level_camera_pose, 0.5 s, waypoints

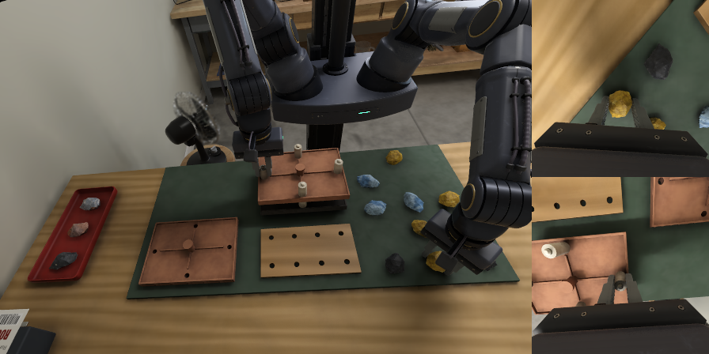R -64 513 447, 0 100 0, -100 0 -1, 18. L 306 593 226, 0 100 0, -60 0 80, 40. Base. Camera 615, -9 77 64, 99 11 0
R484628362500600500400500499018 L576648307500600500440500580040 B500500500

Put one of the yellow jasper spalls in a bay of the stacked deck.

R484629362500600500400500499033 L577648306500600500440500580030
